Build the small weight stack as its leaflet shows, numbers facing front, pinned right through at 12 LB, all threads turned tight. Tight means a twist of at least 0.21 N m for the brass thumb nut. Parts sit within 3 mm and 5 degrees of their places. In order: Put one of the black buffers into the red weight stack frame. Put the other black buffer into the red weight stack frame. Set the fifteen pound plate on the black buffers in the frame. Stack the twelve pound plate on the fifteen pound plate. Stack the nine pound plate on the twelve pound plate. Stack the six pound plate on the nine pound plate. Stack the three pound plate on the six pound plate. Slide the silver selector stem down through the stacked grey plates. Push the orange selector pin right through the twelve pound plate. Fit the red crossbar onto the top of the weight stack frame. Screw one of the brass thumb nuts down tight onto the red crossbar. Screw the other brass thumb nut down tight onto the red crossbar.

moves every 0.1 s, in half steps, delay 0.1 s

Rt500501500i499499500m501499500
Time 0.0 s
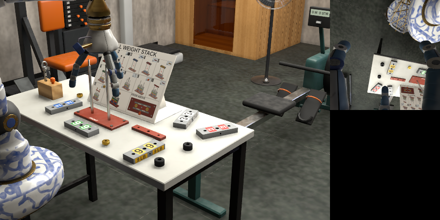C523 R459598534500600500449500586143t500418647i571541647m429541647e379542518

Rt500502500i495497501m505497501
Rt500520506i484491505m516491505
Rt500527507i484491505m516491505
Rt500527506i485492503m515492503
Rt500531501i491495501m509495501
Rt500534496i494496500m506496500
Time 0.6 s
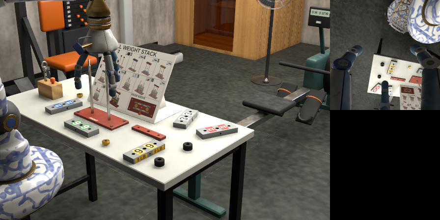C523 R459598534501600500449500586106t500444653i555532651m445532651e379542518

Rt500534492i494496499m506496499
Rt500532488i495497499m505497499
Rt500530484i495497499m505497499
Rt500527480i495497498m505497498
Rt500524477i495497498m505497498
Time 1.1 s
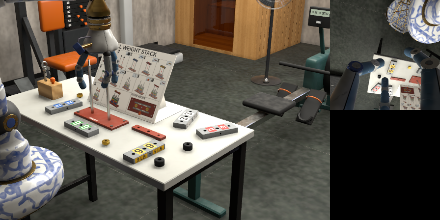C523 R459598534501600500449500586053t500500638i545526650m455526650e379542518

Rt500519480i495497498m505497498
Rt500515483i495497498m505497498
R500500502t500510483i496498498m504498498
R506502509t500505490
R515506524498498498500t500502494e512494528
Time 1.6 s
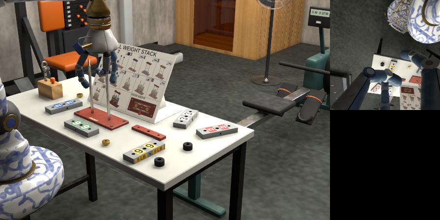C523 R459598534501600500449500586059t500526611i537521647m463521647e379542518

R528514537496496499500t500500496e522492549
R538526550496496501500t500500496e536492562
R548542560498496502500t500500496e552494569
R558562566501496506500t500500496
R567586571504496509500
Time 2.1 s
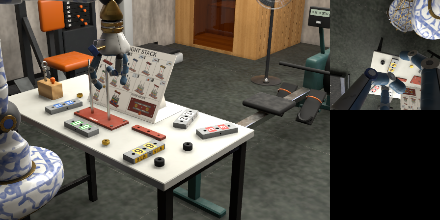C523 R467604545500600498447502585059t500528602i536521647m464521647e387541532

R570610570509496513500t500500499e605522561
R569632564517498515500e619534538
R565650553526502517500t500500501e628546518
R556656550532506518500t500500501e630558499
R548654546536512519500t500500502e626568476
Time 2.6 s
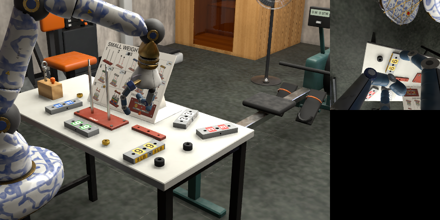C523 R485635563485599508446485583059t500528599i536521647m464521647e418548546

R538642540542518516500e614574456
R531624535543522514500t500500502e597576441
R526604532543524512500e581576432
R525580526538524509500e562570429
R524558520534524506500e544560434
